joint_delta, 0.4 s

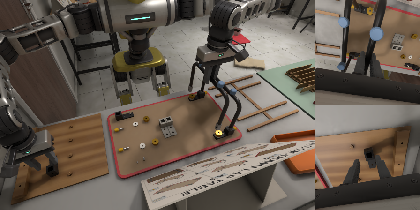R joints 86 63 -96 81 90 -81 9, 479 -405 79, -1 0 -100, 17 -99 0, 38. L joints 108 47 -96 113 -76 92 -112, 396 175 217, 0 0 -100, 6 -100 0, 13. Torso joints 371. Base. Camera 813 -124 591, -67 17 -72, 27 96 -2

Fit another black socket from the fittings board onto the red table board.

R487499497494494516487500 L500500500500500501500487
